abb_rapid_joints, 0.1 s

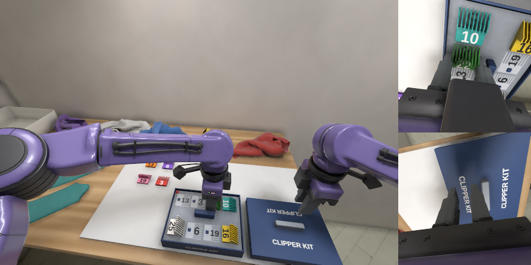R joints 126 80 70 128 -33 -123 12, 380 -300 92, 0 0 -100, -98 20 0, 23. L joints 117 7 72 92 -36 -91 3, 431 -61 53, 0 0 -100, -98 19 0, 39. Torso joints 549. Base. Camera 137 -6 520, 80 -5 -59, -6 -100 0
T_ROB_R: MoveAbsJ [125.9,79.8,70.5,128.0,-32.8,-122.6,11.9], vmax, fine, tool0;
T_ROB_R: g_MoveTo 22.6;
T_ROB_L: MoveAbsJ [117.1,6.8,71.8,91.9,-35.8,-90.8,3.3], vmax, fine, tool0;
T_ROB_L: g_MoveTo 39.4;
Set_torso [549.0];
Set_base [0.0,0.0,0.0];

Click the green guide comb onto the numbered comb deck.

T_ROB_R: MoveAbsJ [125.8,79.8,70.4,128.0,-32.9,-122.5,11.9], vmax, fine, tool0;
T_ROB_L: MoveAbsJ [117.2,7.0,71.8,92.0,-35.7,-90.9,3.3], vmax, fine, tool0;
T_ROB_L: g_MoveTo 49.4;
